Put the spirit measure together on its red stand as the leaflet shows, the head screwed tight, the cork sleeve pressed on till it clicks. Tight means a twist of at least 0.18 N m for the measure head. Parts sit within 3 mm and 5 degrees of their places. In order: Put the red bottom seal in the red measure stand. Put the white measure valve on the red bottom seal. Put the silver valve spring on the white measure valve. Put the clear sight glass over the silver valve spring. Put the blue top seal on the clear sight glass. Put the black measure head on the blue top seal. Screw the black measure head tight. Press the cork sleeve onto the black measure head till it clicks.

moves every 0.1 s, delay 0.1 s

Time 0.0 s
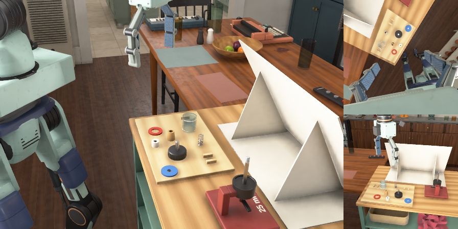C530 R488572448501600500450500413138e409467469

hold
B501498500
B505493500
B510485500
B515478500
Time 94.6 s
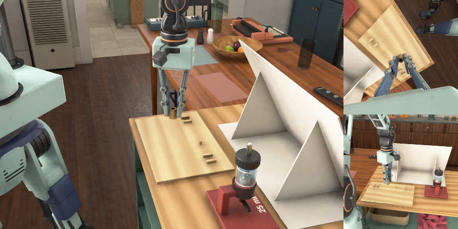C530 R502605450500600500400500499020e436477448

R518469467500471500500
R520469464500471500500
R520472463500471501500
R521473462500471500500
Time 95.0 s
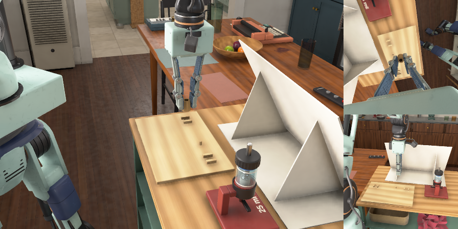C530 R510593436500600501408500461020e435476439

R522475461500471500500
R522477461500471500500
R523480460500471500500
R524481458500470499500
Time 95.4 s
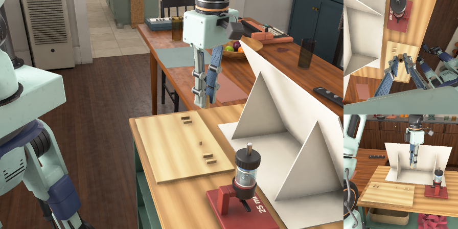C530 R520582418499600501434500425020e440479431

R523485457500471499500
R523489458500471499500
R524494457499471499500
R523499459499472500500
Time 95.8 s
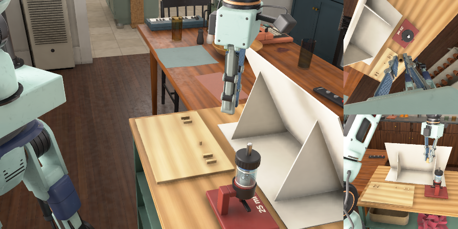C530 R530577399500600500473500404020e447486421

R518504468500479500500
R513506477500486499500
R507504489500493499500
R502501497499498499500
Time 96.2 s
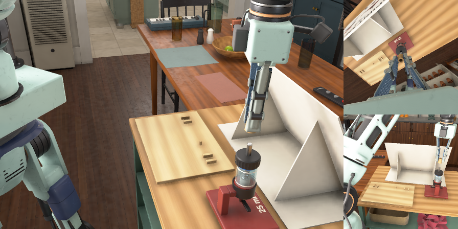C530 R536579389499600501496501400020e453493414

hold
hold
R500506500
R500513501
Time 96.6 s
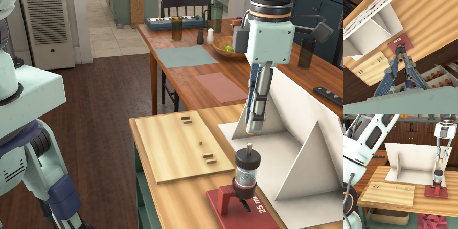C530 R536580389500600500496500400020e453493414

R500515501
R500513500500501500500
R500509500500508500500
R500506500500515500500
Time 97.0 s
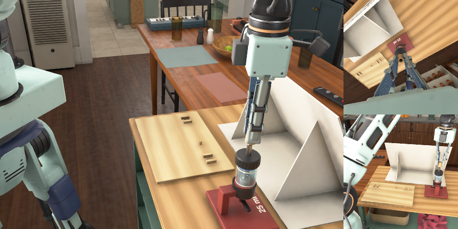C530 R536585389500600500490500400020e454494414

R500505500500517500500
R500505500500518500500
R500504500500518500500
R501506500500517500500
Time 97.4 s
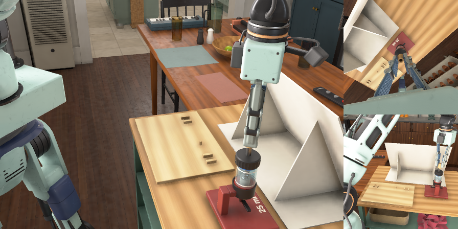C530 R536587389500600500461500408020e455494416

R501506500500510500500
hold
hold
R501503499
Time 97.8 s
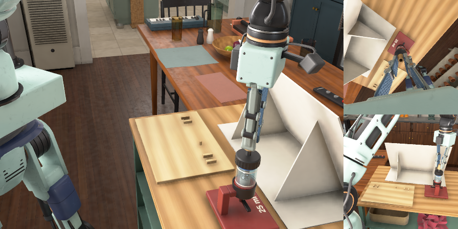C530 R536588389500600500456500410020e456495416

R501507500
R501511500
R500511500
R500511500
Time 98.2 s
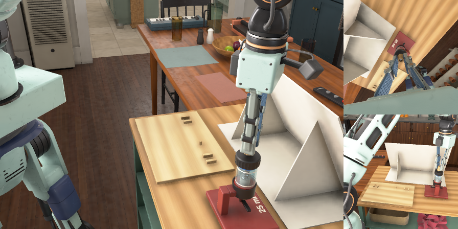C530 R536592389500600500456500410020e456496416

R501509500500501500500
R501508500
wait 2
R501505500
R501502500
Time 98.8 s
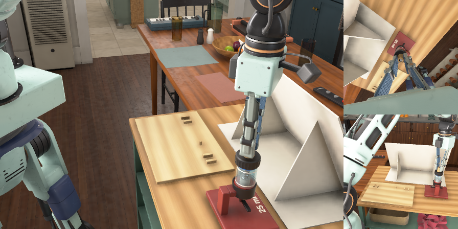C530 R536592389500600500455500411020e456496416

R501500500
R501499500
hold
hold
R501499500500500500522
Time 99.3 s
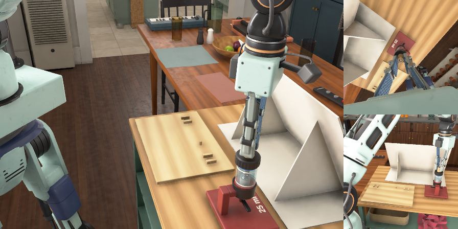C530 R536592389500600500455500411020e456496416

hold
hold
hold
hold
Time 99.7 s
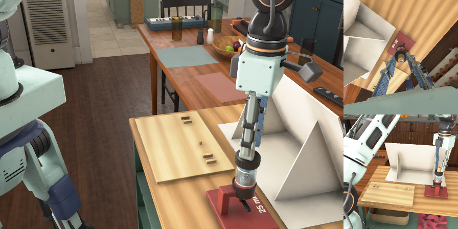C530 R536592389500600500455500411042e456496416

hold
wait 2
R500488500
R499474500
R492461502
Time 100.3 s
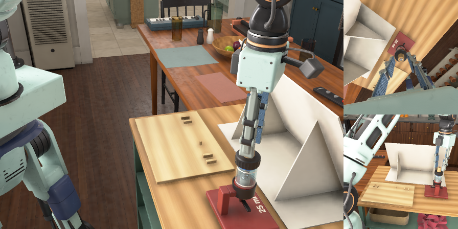C530 R536586389500600500455500411042e455494416

R483457505
R471461510
R462472513
R465483512
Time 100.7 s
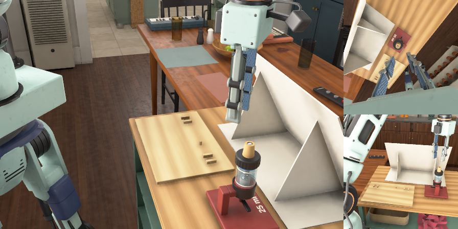C530 R524570393501600500455500411042e442482421

R473492509
R486499504
R496500501
hold
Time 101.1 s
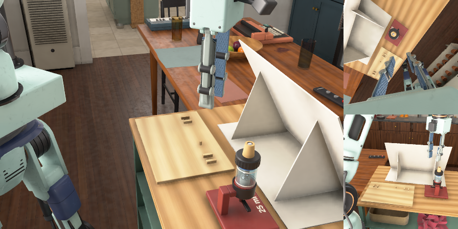C530 R517568395500600500455500411042e436477423

hold
hold
R500501500
hold
hold
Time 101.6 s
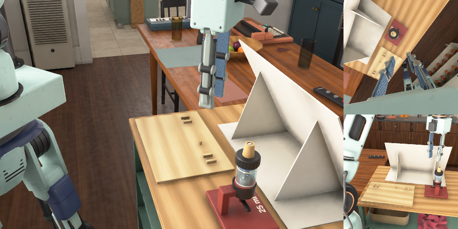C530 R517568395500600500455500411042e436478423

hold
hold
hold
hold
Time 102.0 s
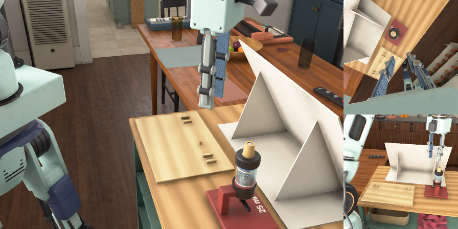C530 R517568395500600500455500411042e436478423

hold
hold
hold
hold
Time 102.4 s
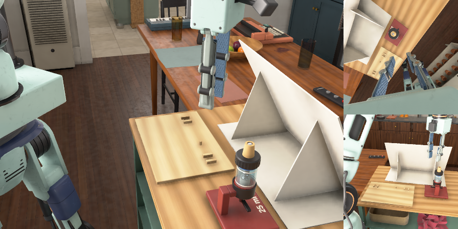C530 R517568395500600500455500411042e436478423

done
